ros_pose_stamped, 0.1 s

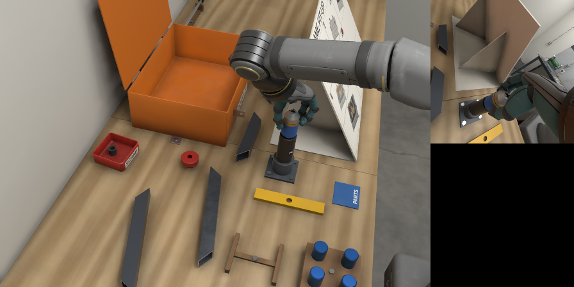R 411 -239 1003, 1 0 -100, -77 -63 -1, 33, tips 13 16 105, 20 62 106, 5 61 105. Base. Camera 388 435 1608, 17 -68 -71, -96 -27 3
pose: {position: {x: 0.4109, y: -0.2395, z: 1.0035}, orientation: {x: -0.904, y: 0.427, z: -0.004, w: 0.001}}
gripper: {position: 0.0330}
thumb: {thumb_x: 0.0131, thumb_y: 0.0160, thumb_z: 0.1046}
index: {index_x: 0.0203, index_y: 0.0621, index_z: 0.1058}
middle: {middle_x: 0.0052, middle_y: 0.0612, middle_z: 0.1053}
base: {forward: 0.0000, left: 0.0000, turn_left: 0.000}

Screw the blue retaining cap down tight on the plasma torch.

pose: {position: {x: 0.4107, y: -0.2392, z: 1.0043}, orientation: {x: -0.985, y: 0.174, z: -0.003, w: 0.002}}
gripper: {position: 0.0385}
thumb: {thumb_x: 0.0132, thumb_y: 0.0143, thumb_z: 0.1046}
index: {index_x: 0.0202, index_y: 0.0659, index_z: 0.1050}
middle: {middle_x: 0.0052, middle_y: 0.0642, middle_z: 0.1054}
